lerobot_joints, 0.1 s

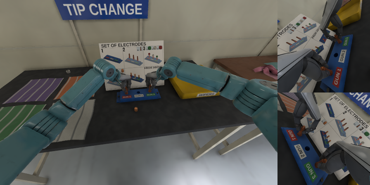R joints 91 29 -83 81 61 -55 32, 656 -100 64, 4 3 -100, 90 44 5, 7, tips 16 36 124, 21 59 125, 4 57 125. L joints 70 13 -47 79 40 -76 13, 644 48 65, 3 -1 -100, -85 52 -3, 6, tips 15 -36 124, 22 -57 125, 4 -57 125. Torso joints 226. Base. Head -3 43. Camera 185 -4 465, 73 -4 -68, -5 -100 0
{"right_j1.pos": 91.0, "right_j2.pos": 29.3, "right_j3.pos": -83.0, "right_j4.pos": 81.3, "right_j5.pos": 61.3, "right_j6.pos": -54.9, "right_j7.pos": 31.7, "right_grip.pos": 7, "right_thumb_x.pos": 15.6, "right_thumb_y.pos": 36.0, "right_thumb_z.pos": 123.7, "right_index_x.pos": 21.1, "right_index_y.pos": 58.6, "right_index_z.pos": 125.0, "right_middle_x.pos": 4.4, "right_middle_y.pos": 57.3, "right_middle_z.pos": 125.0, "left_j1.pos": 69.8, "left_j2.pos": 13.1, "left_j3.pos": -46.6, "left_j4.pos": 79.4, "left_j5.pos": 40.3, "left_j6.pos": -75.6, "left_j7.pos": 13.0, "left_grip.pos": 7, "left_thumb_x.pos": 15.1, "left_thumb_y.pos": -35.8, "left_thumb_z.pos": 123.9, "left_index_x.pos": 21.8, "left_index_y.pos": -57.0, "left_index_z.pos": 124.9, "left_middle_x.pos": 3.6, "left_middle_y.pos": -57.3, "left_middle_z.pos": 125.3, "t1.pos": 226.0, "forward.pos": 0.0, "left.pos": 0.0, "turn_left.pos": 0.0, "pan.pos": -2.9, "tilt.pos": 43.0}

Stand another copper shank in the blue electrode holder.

{"right_j1.pos": 90.8, "right_j2.pos": 29.4, "right_j3.pos": -83.0, "right_j4.pos": 81.3, "right_j5.pos": 61.1, "right_j6.pos": -54.8, "right_j7.pos": 31.8, "right_grip.pos": 0, "right_thumb_x.pos": 17.4, "right_thumb_y.pos": 52.0, "right_thumb_z.pos": 117.6, "right_index_x.pos": 20.4, "right_index_y.pos": 47.1, "right_index_z.pos": 120.8, "right_middle_x.pos": 4.8, "right_middle_y.pos": 51.5, "right_middle_z.pos": 122.3, "left_j1.pos": 69.7, "left_j2.pos": 13.1, "left_j3.pos": -46.6, "left_j4.pos": 79.2, "left_j5.pos": 40.2, "left_j6.pos": -75.3, "left_j7.pos": 12.9, "left_grip.pos": 0, "left_thumb_x.pos": 15.4, "left_thumb_y.pos": -51.7, "left_thumb_z.pos": 118.0, "left_index_x.pos": 20.4, "left_index_y.pos": -48.2, "left_index_z.pos": 121.3, "left_middle_x.pos": 4.7, "left_middle_y.pos": -50.0, "left_middle_z.pos": 122.1, "t1.pos": 226.0, "forward.pos": 0.0, "left.pos": 0.0, "turn_left.pos": 0.0, "pan.pos": -2.8, "tilt.pos": 43.0}
